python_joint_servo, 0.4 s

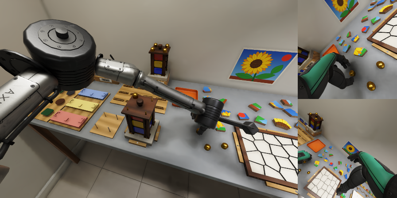R joints 126 80 -64 109 -87 105 -151, 408 -364 418, 1 0 -100, 100 -1 1, 96, tips 15 -12 123, 21 106 124, 4 106 125, -13 107 122, -28 104 102. L joints 112 0 -116 96 58 -59 94, 469 -148 36, 0 0 -100, -95 31 0, 37, tips 15 -21 124, 24 -73 126, 6 -73 125, -10 -41 66, -21 -39 59. Torso joints 208. Base. Head 9 33. Camera 161 13 462, 72 13 -68, 15 -99 -3
right.servo_j([2.201, 1.399, -1.125, 1.900, -1.522, 1.827, -2.634])
right.gripper.move(0.096)
right.move_thumb(0.015, -0.012, 0.123)
right.move_index(0.021, 0.106, 0.124)
right.move_middle(0.004, 0.106, 0.125)
right.move_ring(-0.013, 0.107, 0.122)
right.move_little(-0.028, 0.104, 0.102)
left.servo_j([1.956, 0.000, -2.027, 1.671, 1.020, -1.022, 1.633])
left.gripper.move(0.037)
left.move_thumb(0.015, -0.021, 0.124)
left.move_index(0.024, -0.073, 0.126)
left.move_middle(0.006, -0.073, 0.125)
left.move_ring(-0.010, -0.041, 0.066)
left.move_little(-0.021, -0.039, 0.059)
torso.move(0.208)
base.move(0.000, 0.000, 0.000)
head.move(0.151, 0.581)

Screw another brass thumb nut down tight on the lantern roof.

right.servo_j([2.202, 1.398, -1.125, 1.899, -1.522, 1.828, -2.635])
left.servo_j([1.935, -0.004, -2.032, 1.663, 1.000, -1.020, 1.638])
left.gripper.move(0.024)
left.move_thumb(0.015, -0.029, 0.124)
left.move_index(0.024, -0.064, 0.126)
left.move_middle(0.006, -0.065, 0.125)
left.move_ring(-0.010, -0.040, 0.066)
